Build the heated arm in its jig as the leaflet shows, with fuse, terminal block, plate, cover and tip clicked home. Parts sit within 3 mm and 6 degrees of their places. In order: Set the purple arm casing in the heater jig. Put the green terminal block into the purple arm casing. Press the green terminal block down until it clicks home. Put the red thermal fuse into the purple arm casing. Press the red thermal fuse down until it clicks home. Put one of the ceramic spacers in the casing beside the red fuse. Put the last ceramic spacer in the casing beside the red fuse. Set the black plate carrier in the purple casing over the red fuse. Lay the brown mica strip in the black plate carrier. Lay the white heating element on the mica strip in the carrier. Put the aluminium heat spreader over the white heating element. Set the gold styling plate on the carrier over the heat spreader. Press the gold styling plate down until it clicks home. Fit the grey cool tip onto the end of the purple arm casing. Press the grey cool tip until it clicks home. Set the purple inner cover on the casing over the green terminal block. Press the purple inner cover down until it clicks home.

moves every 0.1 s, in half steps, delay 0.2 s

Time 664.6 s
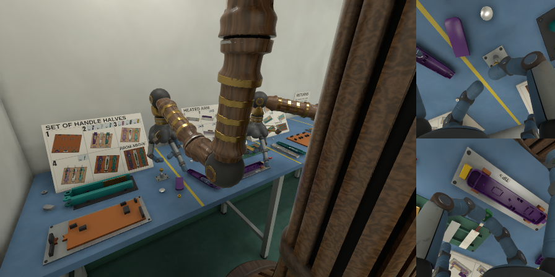C523 R559614469500600500408500462007t500486663i621500675m500513663r379500674e662553453 L456608441501600500428500430019t500519663i646500657m500481663r358500661e516569363

R436512433500480502500e439518493
R452518448500484502500
R469522464500490502500
R489522483
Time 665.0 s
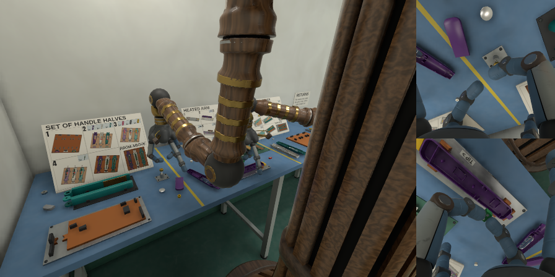C523 R545617454500600500415501448007t500486663i621500675m500513663r379500674e648557452 L455608441501600500428500430019t500519663i646500657m500481663r358500661e516569363

R500518496
hold
hold
hold
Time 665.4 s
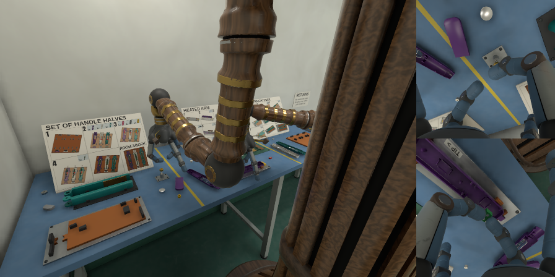C523 R543621453500600500415500447007t500486663i621500675m500513663r379500674e647557452 L456608441501600500428500430019t500519663i646500657m500481663r358500661e516569363

hold
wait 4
R502508498
R504518498
R504528498
